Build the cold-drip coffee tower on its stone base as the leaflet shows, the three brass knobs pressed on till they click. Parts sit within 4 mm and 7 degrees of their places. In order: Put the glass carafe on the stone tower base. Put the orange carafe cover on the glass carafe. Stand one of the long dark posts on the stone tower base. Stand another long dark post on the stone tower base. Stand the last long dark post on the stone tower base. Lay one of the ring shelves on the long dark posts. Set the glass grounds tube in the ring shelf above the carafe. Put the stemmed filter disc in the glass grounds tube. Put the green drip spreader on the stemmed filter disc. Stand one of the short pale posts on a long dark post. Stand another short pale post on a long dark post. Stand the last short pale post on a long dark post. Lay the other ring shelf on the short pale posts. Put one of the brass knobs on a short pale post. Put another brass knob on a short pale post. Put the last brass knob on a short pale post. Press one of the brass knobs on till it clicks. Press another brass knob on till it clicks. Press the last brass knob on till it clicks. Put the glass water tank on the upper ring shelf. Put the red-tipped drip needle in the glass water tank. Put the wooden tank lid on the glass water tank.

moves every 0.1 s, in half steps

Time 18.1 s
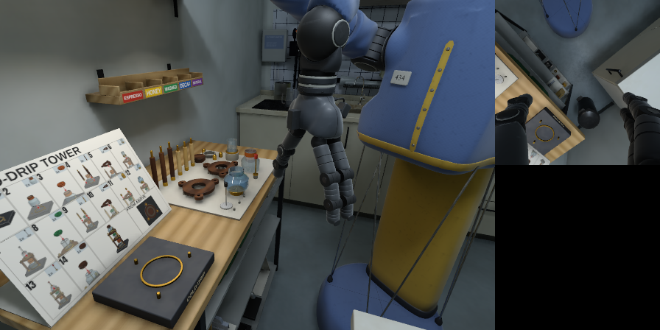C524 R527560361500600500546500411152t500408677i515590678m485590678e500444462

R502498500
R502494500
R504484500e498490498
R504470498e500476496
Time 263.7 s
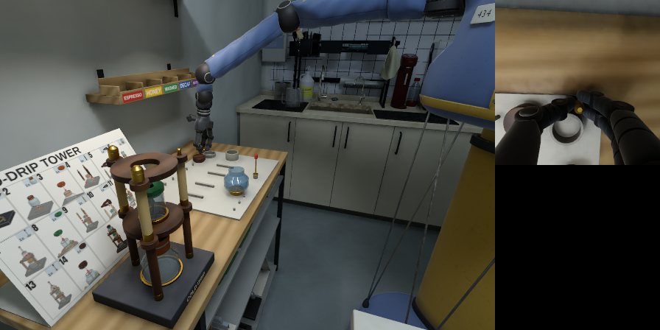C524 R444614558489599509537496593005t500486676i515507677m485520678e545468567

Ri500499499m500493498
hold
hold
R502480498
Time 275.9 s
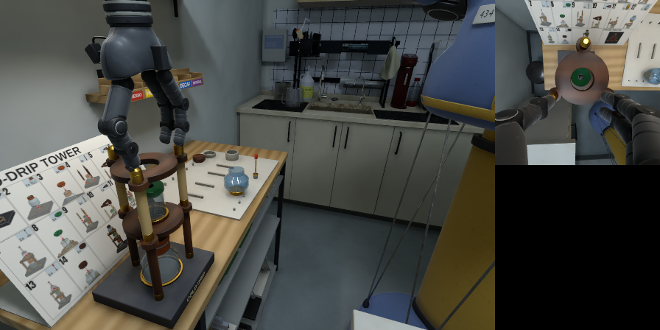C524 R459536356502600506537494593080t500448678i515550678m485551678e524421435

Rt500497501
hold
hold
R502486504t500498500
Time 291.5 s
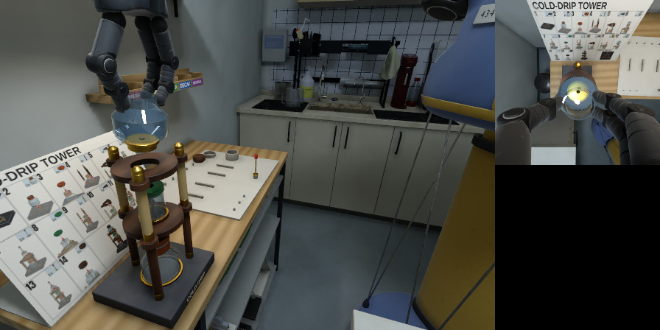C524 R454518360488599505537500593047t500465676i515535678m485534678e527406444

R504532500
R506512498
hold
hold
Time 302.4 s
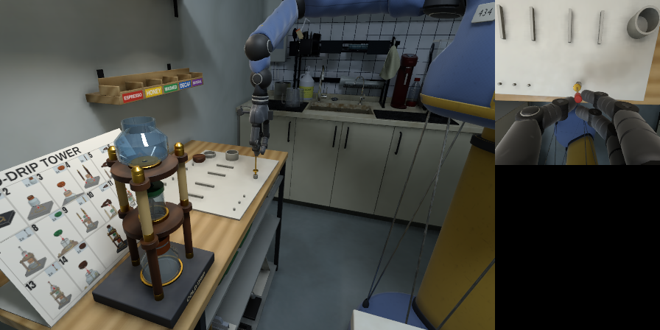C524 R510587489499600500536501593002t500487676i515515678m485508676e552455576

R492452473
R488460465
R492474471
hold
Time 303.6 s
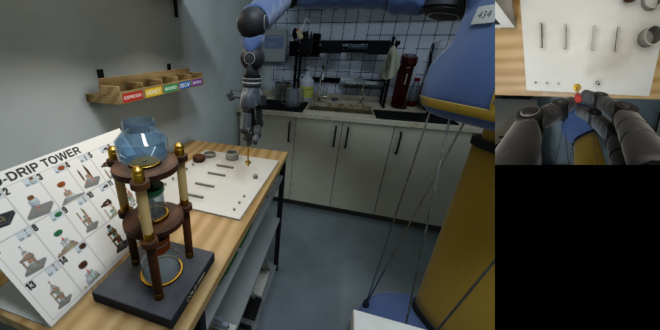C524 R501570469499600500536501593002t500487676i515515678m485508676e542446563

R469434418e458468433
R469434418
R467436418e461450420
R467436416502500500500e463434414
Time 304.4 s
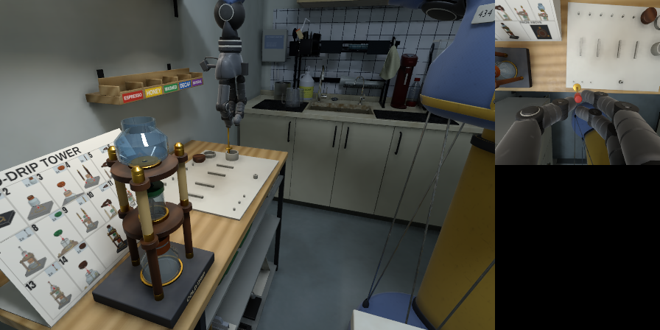C524 R487546437499600501536500593002t500487676i515515678m485508676e527424530

R467434416e483456415
R469434416502500502500
R467436418e487464415
R467436416e497442406
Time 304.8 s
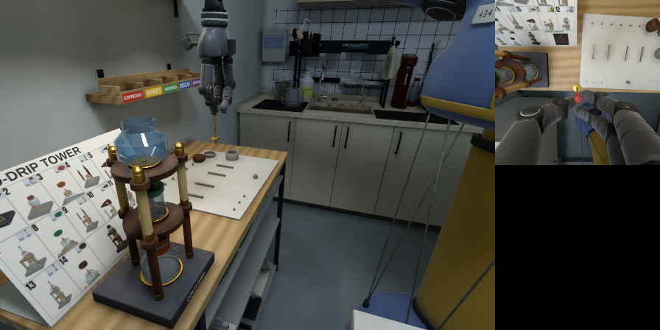C524 R478531418499600502536499593002t500487676i515515678m485508676e524414512

R467434416e500446404
R469432416e499460408
R469436418
R467436418e501474406
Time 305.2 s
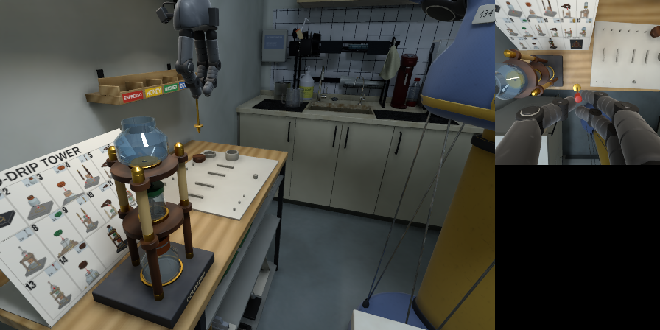C524 R471517401499600502536499593002t500487676i515515678m485508676e524404493

R467436418502500500500e512458391
R469434416e517458387
R469432414e516472393
R469436416
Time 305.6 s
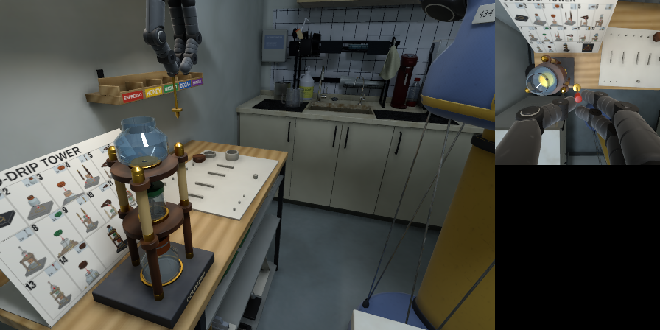C524 R464506385499600503536498593002t500487676i515515678m485508676e528395471

R467436418
R469436418e527484377
R469436418502500502500e538484366
R474460428e529504383
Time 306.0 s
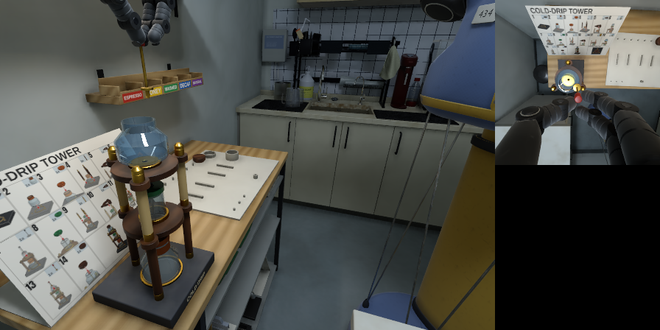C524 R456491367499600503536497593002t500487676i515515678m485508676e533391447

R483500447
R490528471
R496532492
R502522502
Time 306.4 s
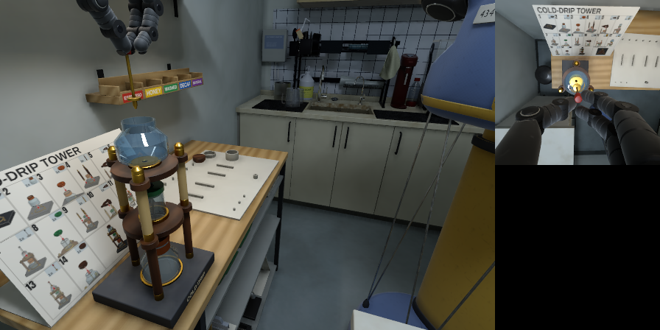C524 R453497361499600504536497593002t500487676i515515678m485508676e534395437

hold
R506498498
hold
hold
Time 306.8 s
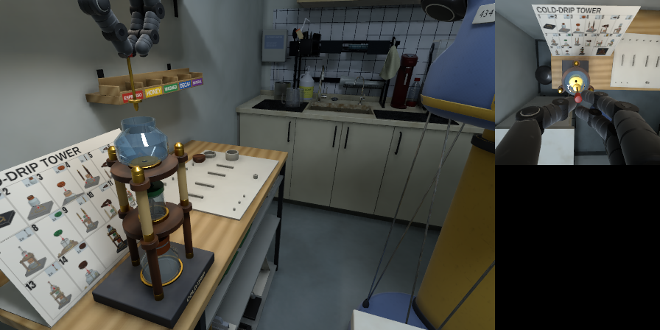C524 R454497361499600503536497593002t500487676i515515678m485508676e534396438

hold
hold
hold
hold
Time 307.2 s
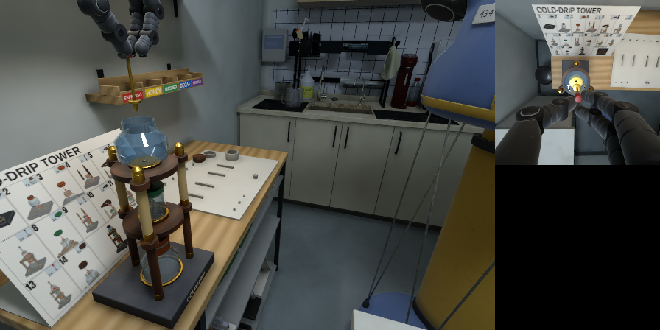C524 R454497361499600503536497593002t500487676i515515678m485508676e534396438

hold
hold
R506498498
hold
hold
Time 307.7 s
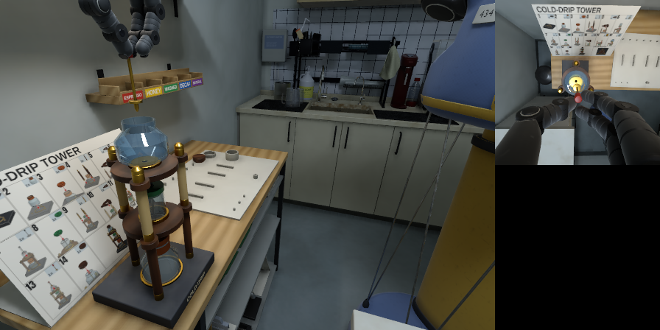C524 R454497361499600503536497593002t500487676i515515678m485508676e534396438

hold
R504504496
R506514496
R506532496
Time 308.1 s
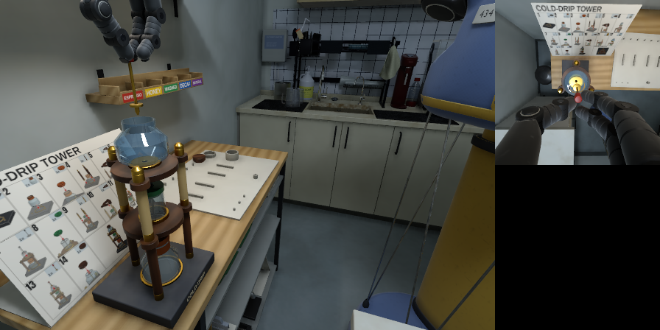C524 R454499361499600503536497593002t500487676i515515678m485508676e533396438

R504546498
R504556498
R504556500
R504556500
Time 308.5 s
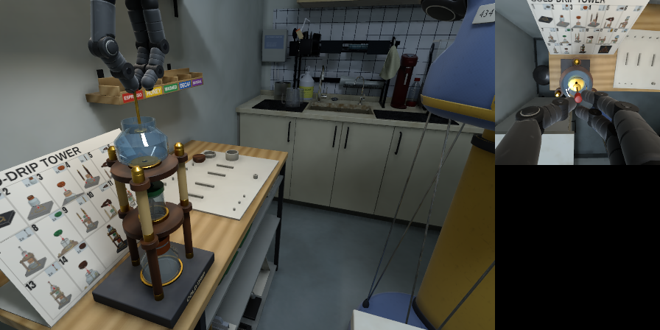C524 R454511361499600504536497593002t500487676i515515678m485508676e530402439

R504554500
R504540498
R504528498
R504520498
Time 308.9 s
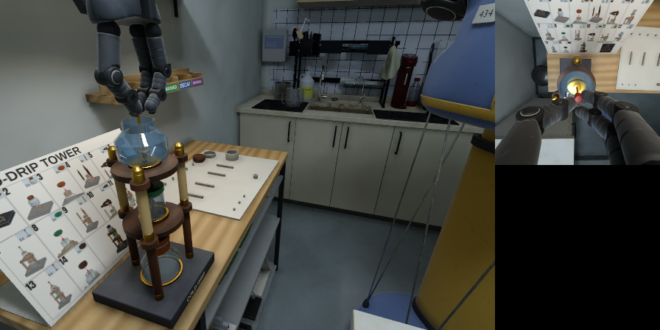C524 R454520361499600504537497593002t500487676i515515678m485508676e527407440

R504520498
R504512498
R504504498t500503499i500493497
hold
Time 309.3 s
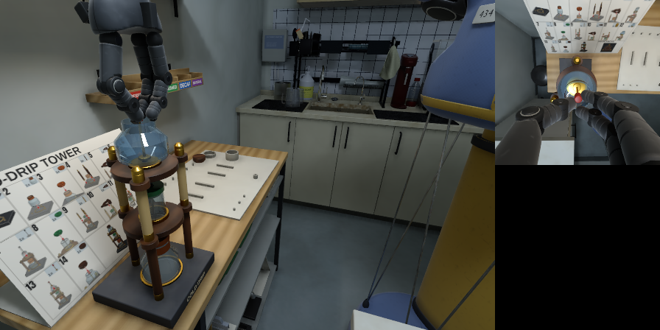C524 R454522361499600503536497593002t500487676i515515678m485507676e527409440

hold
R504496498t500502499i500497499
R504494498t500501500i500501500
R504486498t500499500i500502500m500502500
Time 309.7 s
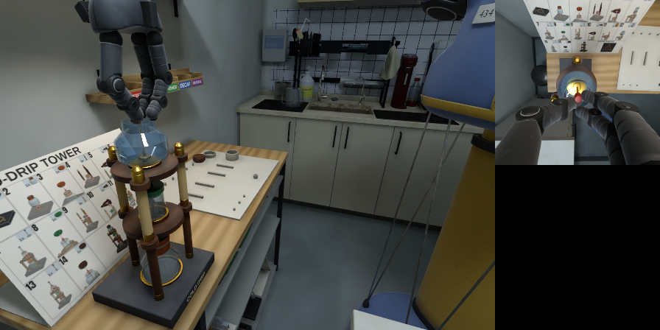C524 R454522361499600503536497593003t500486677i515516678m485507676e527409440

R504476502t500497500i500503500m500503500
R501454514500502500500t500496500i500503500m500505500
R500442532500506500500t500492500i500507500m500511501
R498466564500514500500t500484500i500514500m500519501
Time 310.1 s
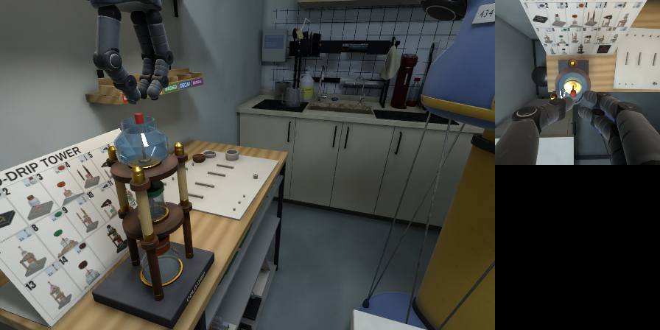C524 R454513366498600503539498592016t500480677i515521678m485515677e528404444

R497508590500520500500t500478500i500521500m500526502
R494536602500520500500t500474500i500526500m500529501
R494544600500520500500t500478500i500521500m500524501
R496546598500520500500e481522583
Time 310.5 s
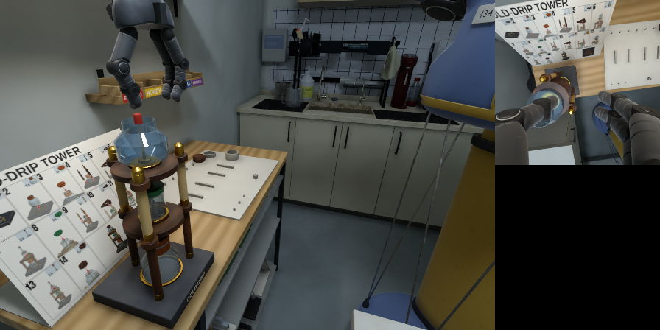C524 R452521387499600503553498585072t500452677i515547679m485546678e524405463

R499544594500520500500
R498542596500520500500
R496544596498520500500
R496544598498520500500
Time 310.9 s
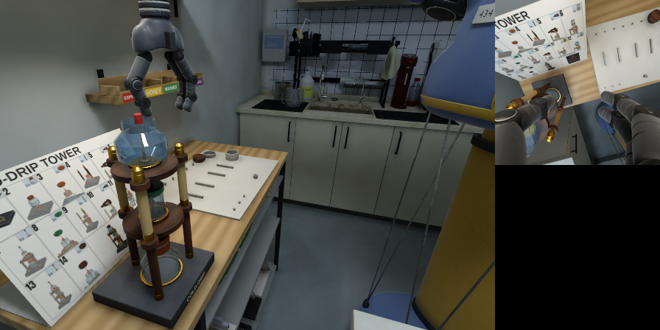C524 R451531407499600502564499577079t500448677i515550678m485550679e521409482

R496544598500520500500
R496546598500520500500
R496544596500520500500e496532564
R496544596500520500500e500530564
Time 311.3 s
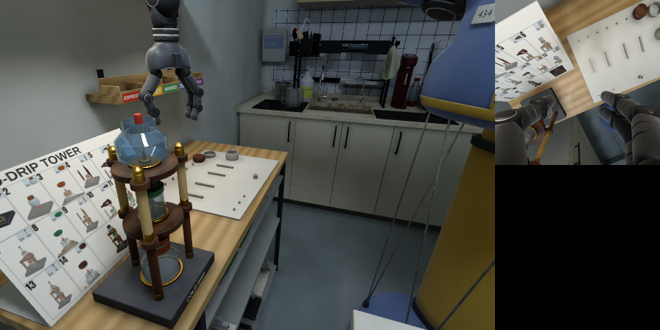C524 R450541428500600502575499566080t500448677i515550678m485550679e521415500

R497542594500520500500e502538570
R496544598500520500500e499562580
R496546598500520500500e501564578
R494546598500520500500e506552568
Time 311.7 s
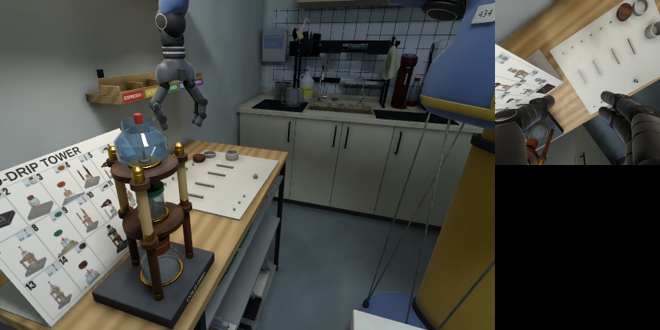C524 R449550446500600501583499556080t500448677i515550678m485550679e522424517

R496544596500520500500e510538561
R496542596500520502500
R496544596500520502500
R496546596500520500500e514554561
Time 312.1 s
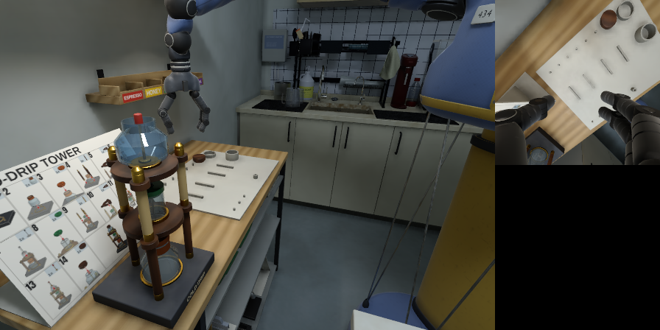C524 R447561470500600501591500542080t500448677i515550678m485550679e526431531

R496544596500520500500e516562563
R496546598500520502500
R494544596500520502500
R496544596500520502500
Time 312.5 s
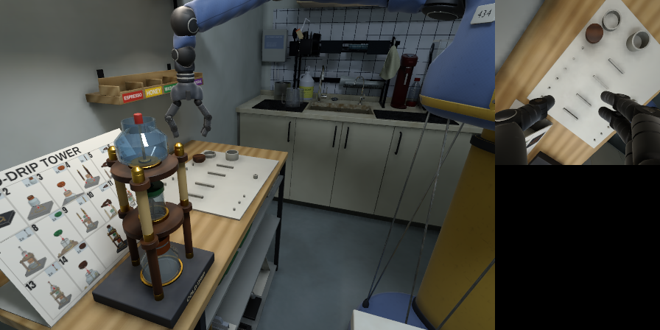C524 R446571491500600500596500528080t500448677i515550678m485550679e530441544

R496544596500520500500
R496544596500520500500
R494546596502520502500
R496546596502520502500e518552535
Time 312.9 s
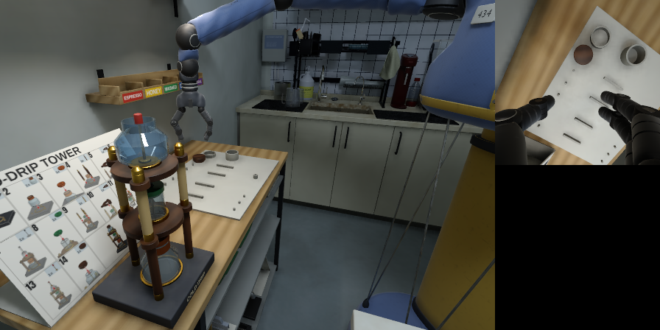C524 R445582511500600500599500513080t500448677i515550678m485550679e534449553

R496544596500520502500e518552533
R496546596500520502500
R495548588500518502500
R499556560500512502500
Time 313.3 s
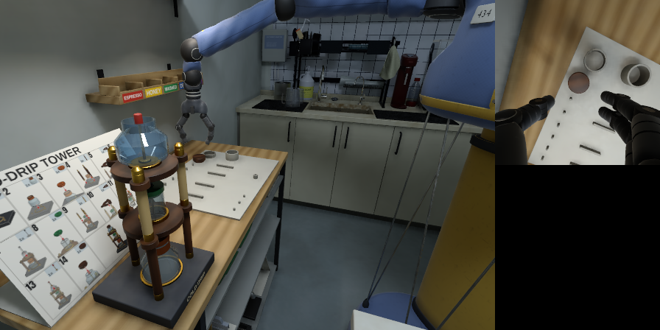C524 R444593531500600500600500500080t500448677i515550678m485550679e538457560

R500556532502506502500
R501546510
R502530500
R502514498
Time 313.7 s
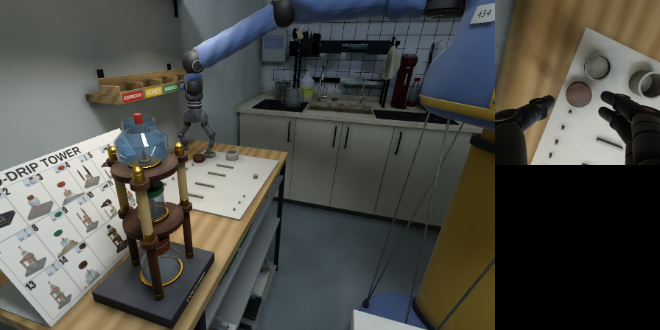C524 R443602533499600500600501498080t500448677i515550678m485550679e538463559

hold
hold
R504496498
hold
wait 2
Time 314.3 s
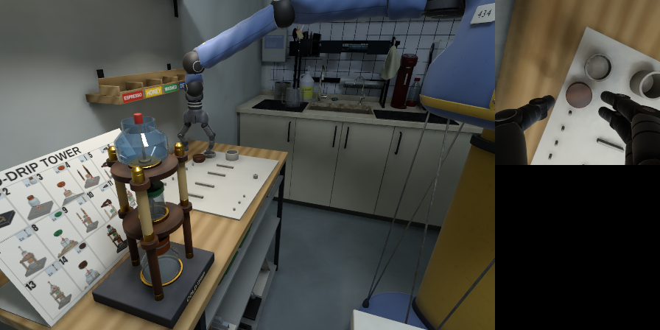C524 R443603534499600500600501498080t500448677i515550678m485550679e538464559

hold
R502494498
hold
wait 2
R502508498500502500500t500505500i500495500m500495500
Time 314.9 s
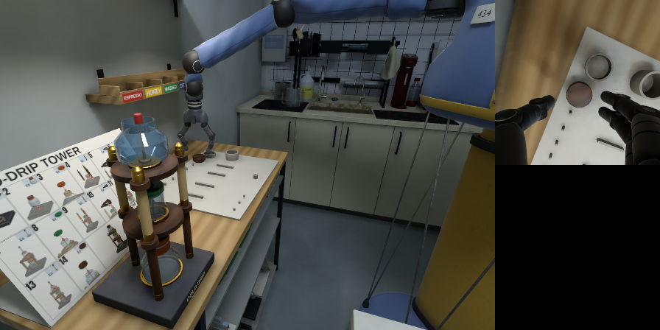C524 R443602533499600500600501498080t500448677i515550678m485550679e538464559

R504520498
R506532498500502500500t500505500
R504536500t500505500i500495500m500495500
R504534500t500505500i500495500m500495500
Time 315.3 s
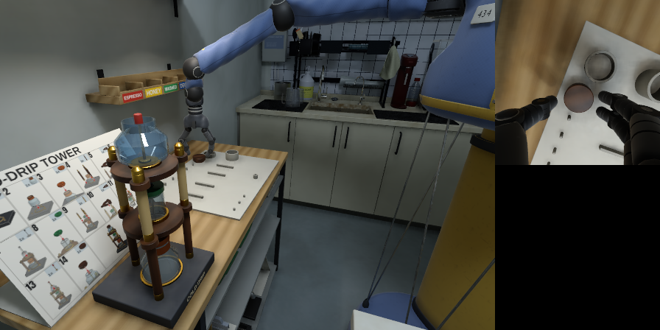C524 R444609533499600500600501497069t500454677i515545679m485545679e537468557

R504530500t500505500i500495500m500494500
R504516498t500505500i500495500m500494500
Rt500505500i500494500m500494500
Rt500505500i500494500m500494500
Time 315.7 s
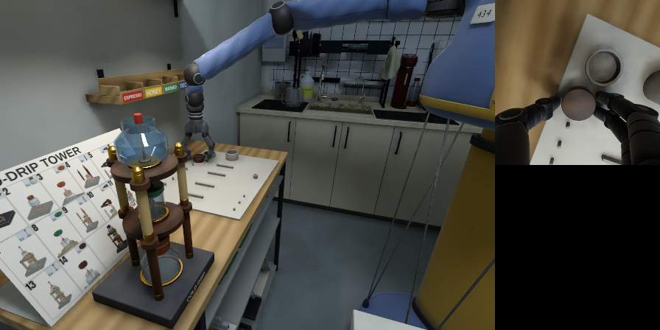C524 R444614534499600500600501497057t500460677i515539679m485538679e536470556

Rt500505500i500494500m500494500
R502496498t500501500i500494500m500494500
Rt500505499i500496499m500496499
Rt500513496i500491497m500491497
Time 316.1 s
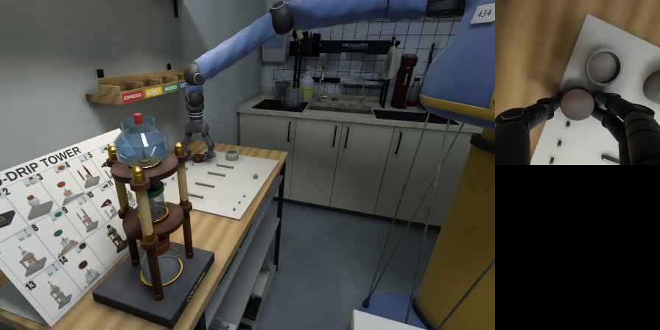C524 R444613533499600500600501497051t500461677i515535679m485534679e536470556

Rt500521494i500486496m500486496
Rt500521494i500485496m500485496
Rt500521494i500484496
Rt500520495
Rm500484496
R502492498
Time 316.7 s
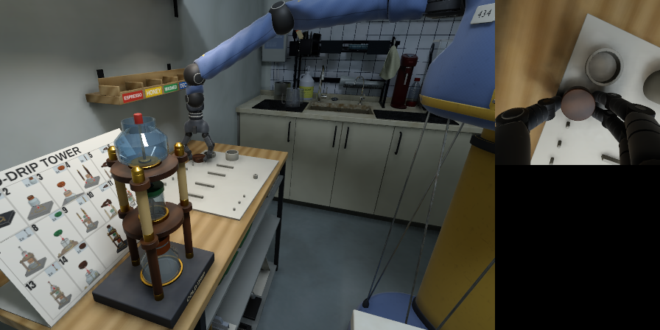C524 R444613533499600500600501497049t500463676i515535678m485534678e536470556

R502480496
R502466492
R505456476
R506454460e489478487
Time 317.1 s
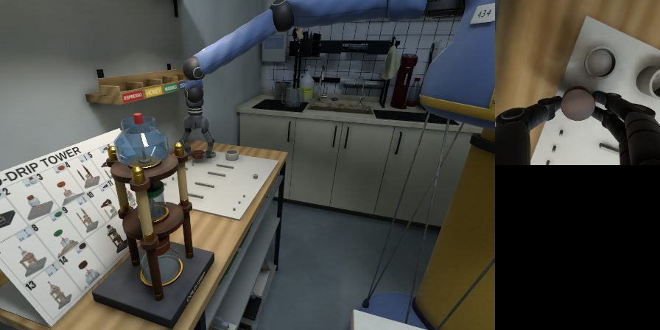C524 R444607530499600500600501497049t500463676i515535678m485534678e537467558

R505462454
R502472462
R503484478
R502492492
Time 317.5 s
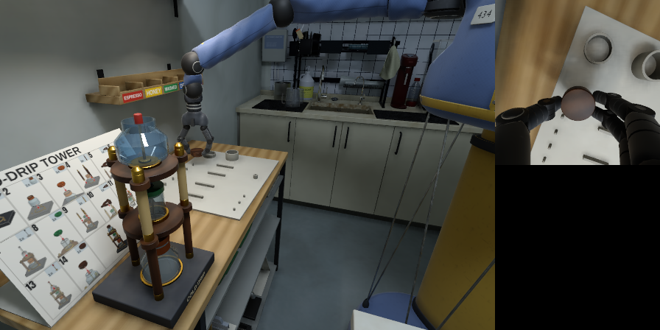C524 R444603524499600500600501497049t500463676i515535678m485534678e536464556

hold
hold
R504476468500500502500
R506458436
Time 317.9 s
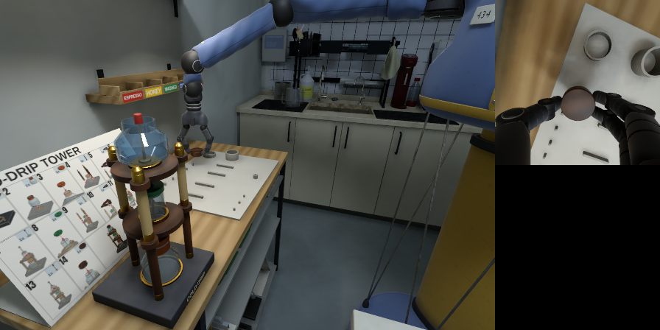C524 R444600520498600500600502497049t500463676i515535678m485534678e536463556

R507444412
R509442406
R508440404500500502500
R508440404
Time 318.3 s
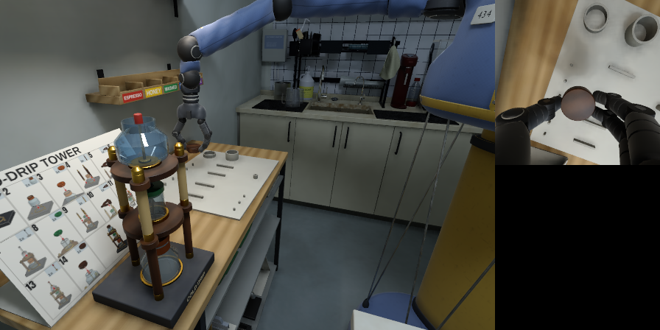C524 R445589501497600500600503497049t500463676i515535678m485534678e534458553

R510440404e476474459
R508438402500500500500
R508438404502500502500
R510442402
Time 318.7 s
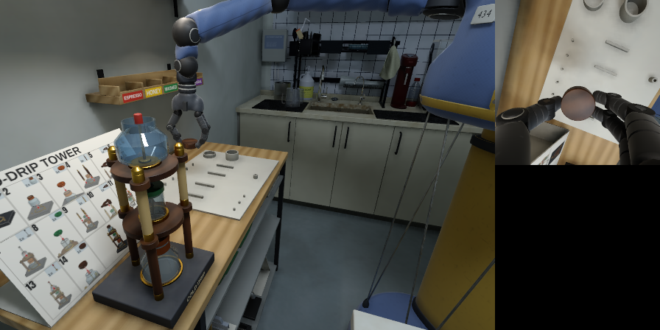C524 R446578483496600501600504497049t500463676i515535678m485534678e529452545

R508440404
R508440402e475476444
R508440404500500502500e477472445
R508438404
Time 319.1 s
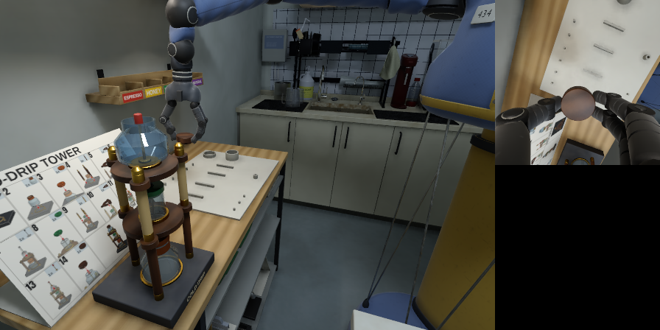C524 R447566464495600501600505497049t500463676i515535678m485534678e525446535

R510438404
R510440402e480454429
R508440404500500502500e482444425
R508438404
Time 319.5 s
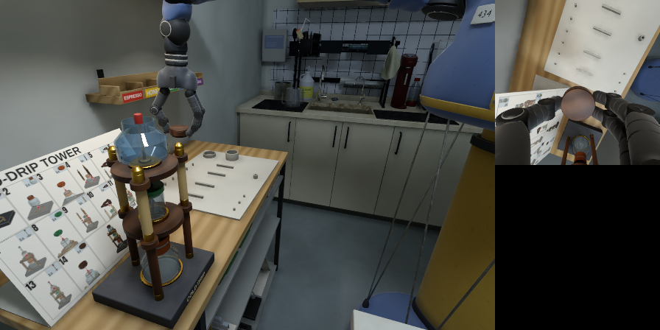C524 R448553441493600501600507497049t500463676i515535678m485534678e521436521

R510440404e486460425
R508440404500500502500e491448419
R508440402e493454419
R508440402e493468419
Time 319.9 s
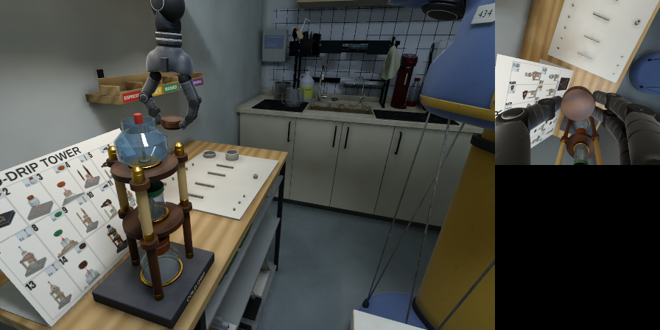C524 R449541421492600501600508497049t500463676i515535678m485534678e519426506

R508440404500500502500
R508440404e499464414
R510442404e505454408
R510438402500500502500e507456406
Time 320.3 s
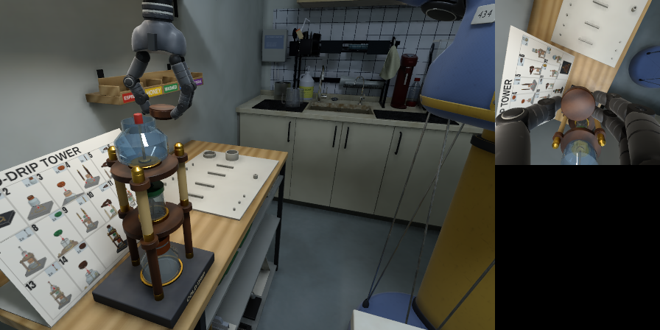C524 R450529401492600501600508497049t500463676i515535678m485534678e519417488

R510438402e505474410
R508440404500500504500e507478410
R508442404e518462401
R508440404e522462397
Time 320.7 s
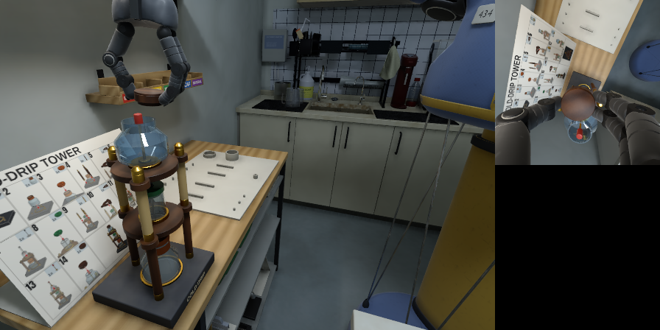C524 R451517381490600501599510497049t500463676i515535678m485534678e521409470

R508438404
R509448408500500502500
R506480426
R507514450500500502500
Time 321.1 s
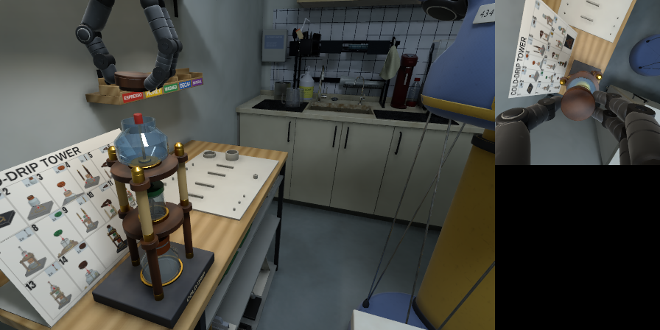C524 R452509365490599501599510497049t500463676i515535678m485534678e525405452

R503532476
R502528492
R504516500
hold
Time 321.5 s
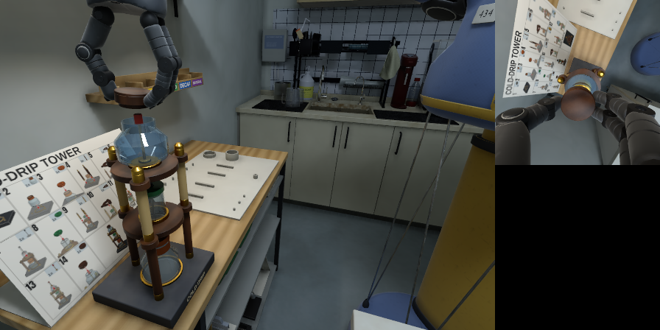C524 R451515362489599501599511497049t500463676i515535678m485534678e524409449

hold
hold
hold
hold
hold
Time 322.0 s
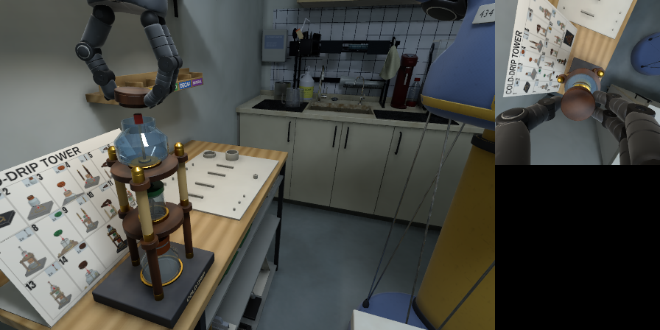C524 R452515362489599501599511497049t500463676i515535678m485534678e524409449

hold
R504498498
hold
hold
R504498498
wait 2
R504498498
hold
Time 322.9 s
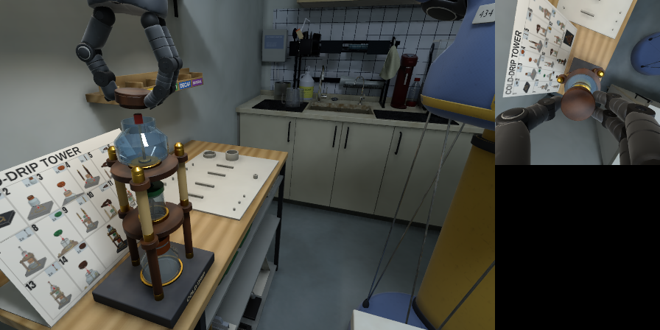C524 R452515362489599501599511497049t500463676i515535678m485534678e524409449

R504504498
R504516500502498502500
R504526500
R506526498
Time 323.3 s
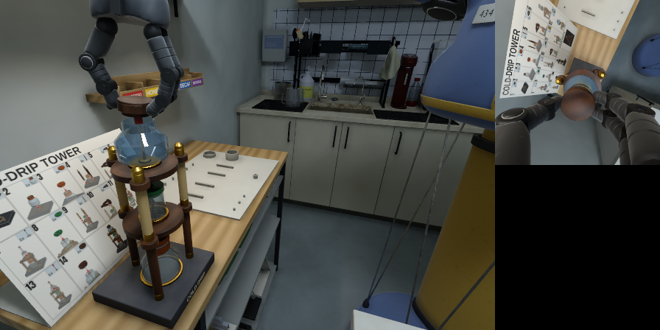C524 R452520362488599501599512498049t500463676i515535678m485534678e524411449

R506520498
R508510496
R506504498498500496500
R502502498497500490500
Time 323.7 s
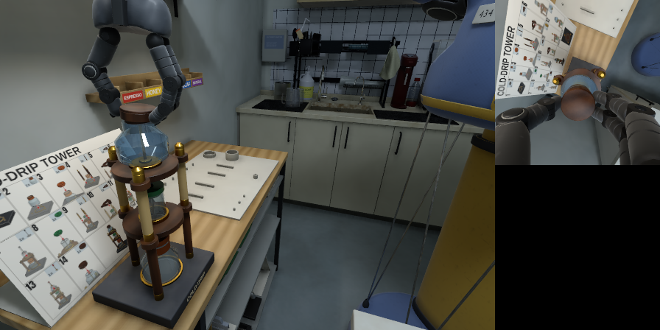C524 R453522362490600501599510498049t500463676i515535678m485534678e523413450

R498504500495500486500
R498504500495500486500
R498502500497500490500
R502500498498500494500
